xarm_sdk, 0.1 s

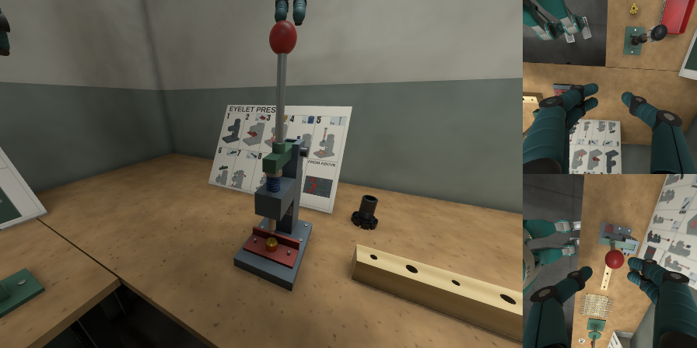R 446 36 387, 1 0 -100, 100 0 1, 50, tips 0 -34 145, 12 33 146, -12 33 147. L 337 329 338, 1 -2 -100, 25 97 -2, 33, tips 0 25 145, 12 -24 147, -12 -25 147. Base. Head 11 23. Camera 194 18 281, 90 17 -39, 19 -98 0
right.set_servo_cartesian([445.6, 36.2, 387.1, 179.7, 0.1, 90.1])
right.set_gripper_position(335)
right.move_thumb(0.0, -33.7, 145.0)
right.move_index(11.5, 33.1, 146.3)
right.move_middle(-11.5, 33.0, 146.7)
left.set_servo_cartesian([337.5, 328.7, 338.0, -179.1, 0.7, 165.3])
left.set_gripper_position(221)
left.move_thumb(0.0, 25.4, 145.2)
left.move_index(11.5, -24.2, 146.5)
left.move_middle(-11.5, -24.7, 147.0)
base.move(0.0, 0.0, 0.0)
head.move(10.9, 23.0)

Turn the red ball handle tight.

right.set_servo_cartesian([417.1, 9.3, 406.1, 179.7, 0.1, 90.1])
right.set_gripper_position(339)
right.move_thumb(0.0, -34.6, 144.9)
right.move_index(11.5, 33.7, 146.2)
right.move_middle(-11.5, 33.6, 146.0)
left.set_servo_cartesian([337.3, 328.3, 338.2, -179.2, 0.7, 165.3])
left.set_gripper_position(222)
left.move_thumb(0.0, 25.8, 145.1)
left.move_index(11.5, -23.7, 146.4)
left.move_middle(-11.5, -24.8, 147.0)
base.move(0.0, 0.1, 0.0)
